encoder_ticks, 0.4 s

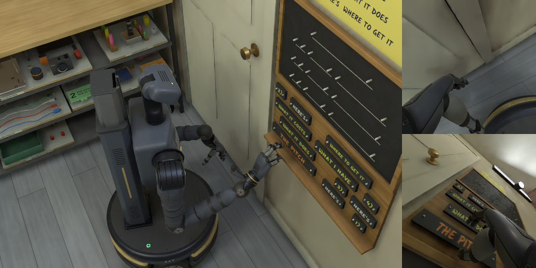R joints -5 -2 -5 121 -44 17 49, 525 -116 667, 95 32 2, -2 0 100, 62, tips 15 9 124, 23 85 125, 6 85 125, -10 40 66, -21 39 60. L joints -17 16 -21 132 -5 -100 47, 293 169 333, -32 -13 -94, -86 -36 35, 96, tips 15 12 123, 21 -106 124, 4 -106 125, -13 -107 122, -28 -104 102. Torso joints 272. Base. Camera 72 -1356 2207, 7 67 -73, 98 -17 -6
1990,2029,1987,3423,1551,2243,2605,62,15,9,124,23,85,125,6,85,125,-10,40,66,-21,39,60,1857,2226,1807,3554,1992,913,2585,96,15,12,123,21,-106,124,4,-106,125,-13,-107,122,-28,-104,102,272,0,0,2048

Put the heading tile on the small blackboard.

2071,2031,1979,3342,1620,2226,2529,62,15,8,124,23,84,125,6,86,125,-10,40,65,-21,39,60,1857,2226,1807,3554,1992,913,2585,96,15,12,123,21,-106,124,4,-106,125,-13,-107,122,-28,-104,102,272,0,0,2048
